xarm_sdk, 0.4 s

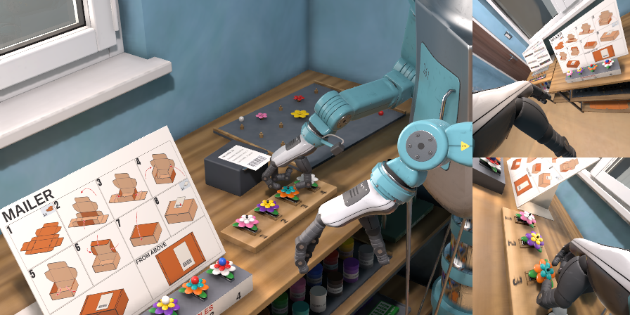R 376 -219 41, 0 0 -100, 99 -15 0, 20, tips 17 22 107, 17 71 108, 6 44 71. L 408 387 293, 0 1 -100, -99 12 0, 96, tips 15 12 123, 21 -106 124, 4 -106 125. Base. Camera 654 1257 971, -9 -87 -49, -99 13 -4
right.set_servo_cartesian([376.3, -219.3, 41.3, -180.0, 0.1, 81.2])
right.set_gripper_position(179)
right.move_thumb(16.6, 22.3, 106.8)
right.move_index(16.9, 71.4, 108.1)
right.move_middle(6.5, 43.8, 71.4)
left.set_servo_cartesian([408.5, 387.3, 293.5, -180.0, 0.3, -96.8])
left.set_gripper_position(850)
left.move_thumb(15.2, 12.0, 123.1)
left.move_index(21.2, -105.7, 124.2)
left.move_middle(4.1, -106.2, 125.3)
base.move(0.0, 0.0, 0.0)

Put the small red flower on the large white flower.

right.set_servo_cartesian([375.3, -221.8, 61.3, -180.0, 0.1, 81.2])
right.set_gripper_position(183)
right.move_thumb(16.5, 22.2, 106.6)
right.move_index(16.9, 71.6, 108.0)
right.move_middle(6.5, 43.8, 74.4)
base.move(0.1, 0.1, 0.0)
